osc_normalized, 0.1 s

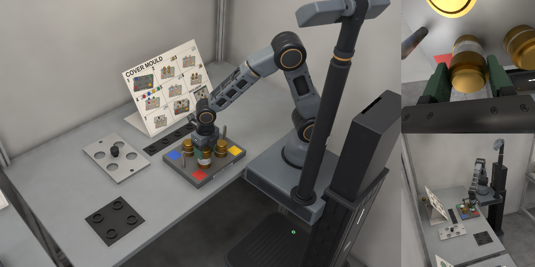R 311 282 982, 0 1 -100, -1 -100 -1, 54. Base. Camera -421 1027 1967, 54 -53 -65, -70 -72 1

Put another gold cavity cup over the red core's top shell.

[-0.006, 0.002, -0.039, 0.000, 0.000, 0.000, 0.07, 0.000, 0.000, 0.000]
